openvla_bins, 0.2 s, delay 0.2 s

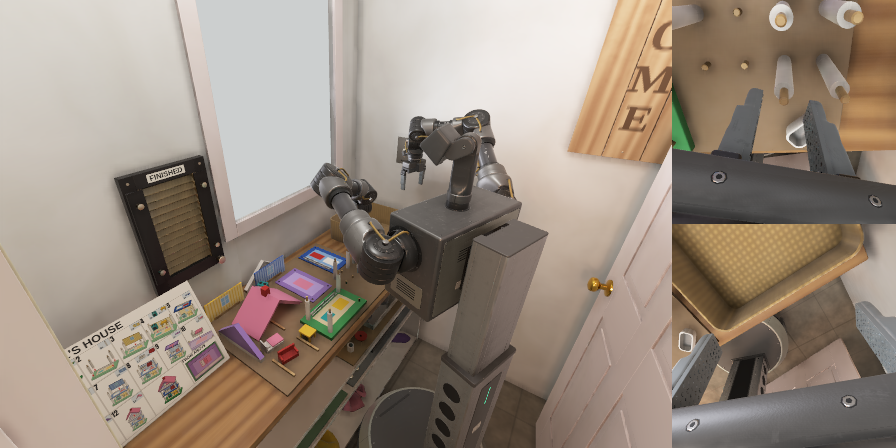R 366 -190 1558, 1 88 48, 82 -28 49, 110. L 104 111 1438, 1 88 47, 78 -30 55, 35. Base. Camera 924, -1 -88 -48

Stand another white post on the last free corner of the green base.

128 128 128 128 128 128 255 128 142 135 128 128 128 80 128 128 128
